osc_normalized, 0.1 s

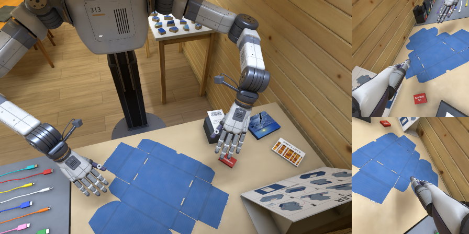R 543 -221 906, -16 -13 -98, 75 63 -21, 28, tips 55 104 74, 26 141 100, 5 153 102, -18 145 97, -40 119 90. L 582 316 1021, -18 6 -98, -78 60 18, 28, tips 55 -104 74, 26 -141 101, 4 -154 102, -18 -145 98, -39 -121 87. Base. Camera 919 12 1646, -58 18 -80, 28 96 2

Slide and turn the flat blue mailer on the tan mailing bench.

[0.000, 0.000, 0.000, 0.000, 0.000, 0.000, 0.42, 0.000, 0.000, 0.000, 0.000, 0.000, 0.000, 0.000, 0.000, 0.000, 0.000, 0.000, 0.000, 0.000, 0.000, 0.000, 0.028, 0.018, -0.019, 0.024, -0.005, -0.022, 0.41, 0.000, 0.000, 0.000, 0.000, 0.000, 0.000, 0.000, 0.000, 0.000, 0.000, 0.000, 0.000, 0.000, 0.000, 0.000, 0.000, 0.000, 0.000]
